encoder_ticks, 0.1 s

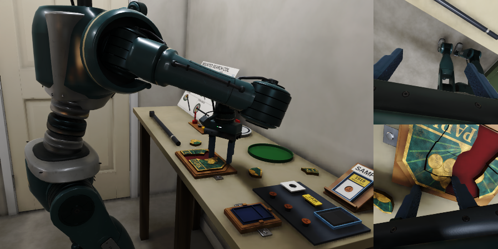R joints 67 50 -85 115 -109 86 -133, 385 -190 27, -2 -1 -100, -33 95 0, 54. L joints 110 72 -83 129 -69 106 -120, 317 281 277, 1 1 -100, 0 -100 -1, 110. Torso joints 428. Base. Camera -212 -828 392, 56 78 -29, 82 -57 5
2807,2613,1078,3359,814,3022,533,54,3300,2871,1106,3515,1264,3255,681,110,428,0,0,2048

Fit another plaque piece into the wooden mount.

2807,2614,1079,3359,814,3022,533,53,3300,2871,1106,3515,1264,3255,682,110,428,0,0,2048
